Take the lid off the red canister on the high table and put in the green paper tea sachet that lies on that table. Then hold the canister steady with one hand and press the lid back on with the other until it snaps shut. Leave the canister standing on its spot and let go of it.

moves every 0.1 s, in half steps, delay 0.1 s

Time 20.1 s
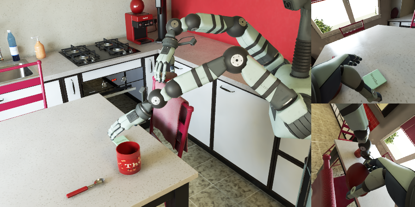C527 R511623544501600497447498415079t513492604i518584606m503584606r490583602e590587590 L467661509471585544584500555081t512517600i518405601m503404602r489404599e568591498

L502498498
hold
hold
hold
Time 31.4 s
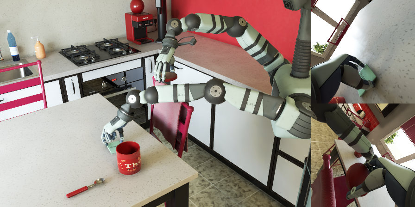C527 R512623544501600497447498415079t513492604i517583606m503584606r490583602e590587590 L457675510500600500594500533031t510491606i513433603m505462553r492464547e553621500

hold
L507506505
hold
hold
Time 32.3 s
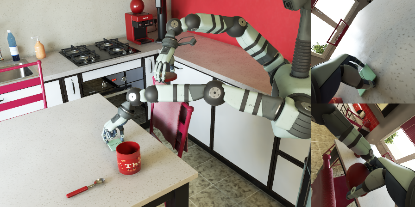C527 R511623545501600497447498415079t513492604i517583606m503584606r490583602e590587590 L457674512500600500594500533032t511492606i513431604m505462553r491464546e553622500

L509476493509496506500t500502501i500499503
L512468486517494509500t501508500i500493503m500501503r500501503
L514466478526490512500t501514498i500486500m500500505r501502505
L517470470536486516500t501514497i500485498m500500505r501502506
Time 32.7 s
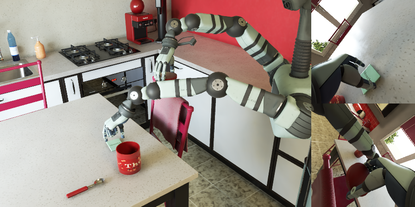C527 R512622544501600497447498415079t513492604i517583606m503584606r490583602e590587590 L459668509493599514592501539047t512501605i513421606m505462556r491465550e557611500

L518474466541482521500t501511498i500488498m500500505r501502505e522438477
L518478466541482521500t501507498m500501504r500501504e520448475
L515482470538486518500i500497499m500501504e513462472
L512486478530490513500r500500502
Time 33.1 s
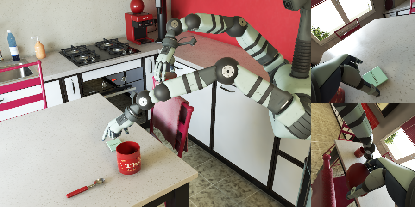C527 R511622544501600497447498415079t513492604i517583606m503584606r490583602e590587590 L461664504477590537587502549059t513510603i513413605m505463561r492467554e562598495

L510492486521492509500
L507496493
Lt500501500
L502498500500500500500i500497499
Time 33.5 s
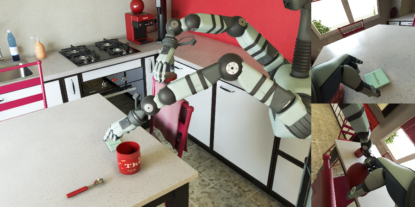C527 R511623544501600497447498415079t513492604i517583606m503584606r490583602e590587590 L461663502472585545585500552059t513511603i513414605m505463562r492466555e563595492

hold
hold
hold
L504496501
hold
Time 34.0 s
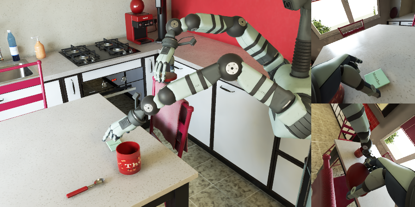C527 R511623544501600497447498415079t513492604i517583606m503584606r490583602e590587590 L461663502472585545585500552061t513511603i513411604m505463562r492466555e563595492

L502496502
hold
hold
Rt499517503i500487502
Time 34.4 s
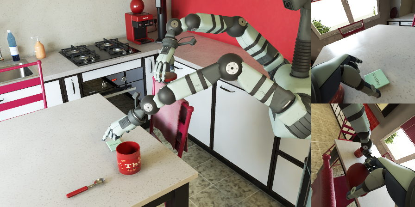C527 R511623544501600497447498415079t513492604i517583606m503584606r490583602e590587590 L461663502472585545585500552061t513511603i513411604m505463562r492466555e563595492

L504502501t500492501i500503501
L504506501500498500500i500505501
L504510501i500505501
L502516502502496500500i500504500
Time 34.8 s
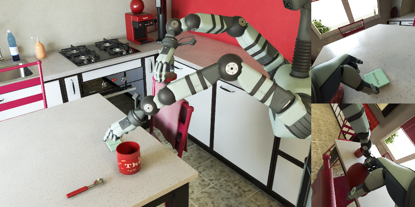C527 R511623544501600497447498415078t511492604i518583606m503584606r490583602e590587590 L461664502472585544585500553050t513503604i513418606m505463562r492466555e562596492

L502522502502496500500t500493501i500504501r500500499
L502522502500496500500t500499500i500496499r499500500
L502526502500496500500i500497498
L502532502t500493501i500503501m500500499r500500499
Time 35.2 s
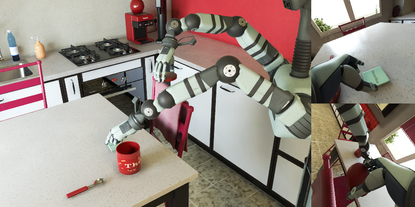C527 R511623544501600497447498415078t511492604i518583606m503584606r490583602e590587590 L461670503471585544583500555047t513500604i513419606m505463562r491466555e561599493

L502532500t500483501i500514502m500500497r500500498
Rt502517503i499488502 L502528500t501478500i501519501
L504522501m500500497r500500497
L504516499t500493499i500507500m500500497
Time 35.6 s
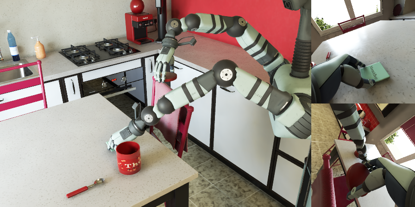C527 R512622544501600497447498415078t512492604i518583606m503584606r490583602e590587590 L461675503470584545583500556027t514487605i514432608m505463559r491466553e559601493

L504518501t499497499i500502500r500500498
Lt497504499i499496499m500500497r500500498
L502516500t497508499i499494499r500499498
Lm500500499r500499499
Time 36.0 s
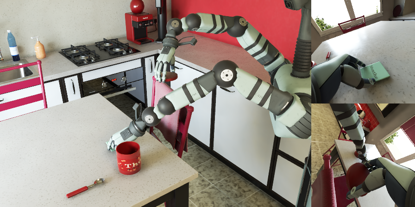C527 R512623544501600497447498415078t513492604i518584606m503584606r490583602e590587590 L461675503470584545583500556030t516488604i513428607m505463556r491466550e559602493

Lt497504500i500498500
L506510503t495520499i499488497m500501506r500500505
L506506503t494522499i499486497
L505500505t493525497i499489498m500500505
